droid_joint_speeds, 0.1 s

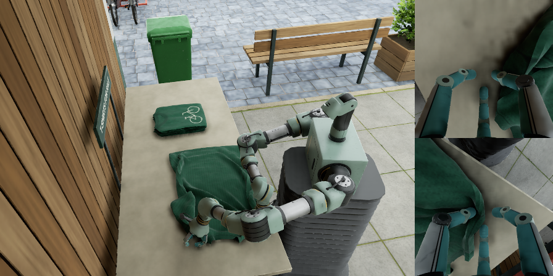R joints 76 -10 -100 98 -132 91 159, 307 185 823, -5 15 -99, -26 95 16, 35, tips 0 -26 147, 22 13 147, -22 12 146. L joints 93 34 -122 85 -128 65 -30, 629 273 825, 35 14 -92, 27 -96 -4, 34, tips 0 25 147, 21 -13 147, -21 -13 147. Torso joints 354. Base. Camera 432 1025 2117, 10 -75 -65, -99 -10 -4

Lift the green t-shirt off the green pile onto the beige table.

[0.00, 0.00, 0.00, 0.00, 0.00, 0.00, 0.00, 0.76, 0.000, 0.000, 0.000, 0.000, 0.000, 0.000, 0.000, 0.000, 0.000, 0.00, 0.00, 0.00, 0.00, 0.00, 0.00, 0.00, 0.76, 0.000, 0.000, 0.000, 0.000, 0.000, 0.000, 0.000, 0.000, 0.000, 0.000, 0.000, 0.000, 0.00]
